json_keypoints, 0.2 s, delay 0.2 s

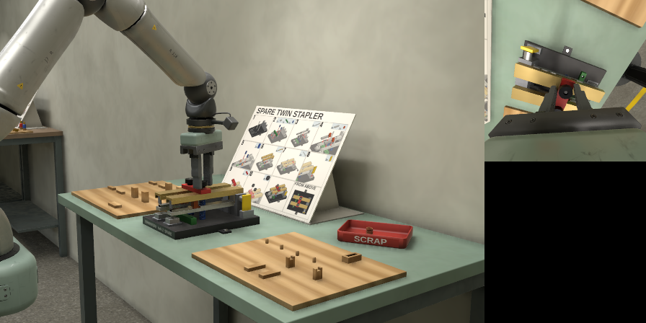R 567 83 112, 1 -1 -100, -91 -42 0, 34. Base. Camera -118 -1070 373, 56 81 -16, 82 -57 0
{"arm": {"points": [566.4, 83.7, 231.5, 591.7, 94.0, 111.7, 543.1, 71.6, 111.4]}, "base": [0.0, 0.0, 0.000]}

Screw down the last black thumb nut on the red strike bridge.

{"arm": {"points": [567.0, 83.0, 230.7, 572.3, 109.4, 110.7, 562.7, 56.7, 110.7]}}
